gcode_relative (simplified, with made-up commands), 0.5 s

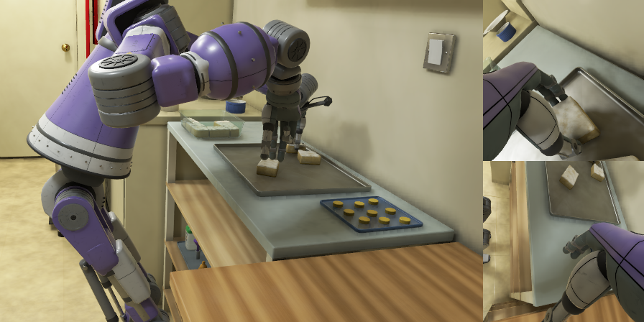R 237 -382 178, -15 -21 -97, 56 79 -26, 96, tips 15 -12 123, 23 106 124, 6 106 125, -10 40 66. L 563 180 43, 0 0 -100, -24 -97 0, 58, tips 15 -11 125, 24 -83 126, 6 -83 125, -10 -40 62. Base. Camera -140 -1239 441, 33 90 -29, 94 -32 7

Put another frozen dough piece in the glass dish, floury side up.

T2 G91 G1 X-28.9 Y64.7 Z62.7 A-0.2 B-0.1 C-12.3 S42.7
T2 M100 (index) 0.7 1.2 -0.8
T2 M100 (ring) 0.0 -1.0 -3.2
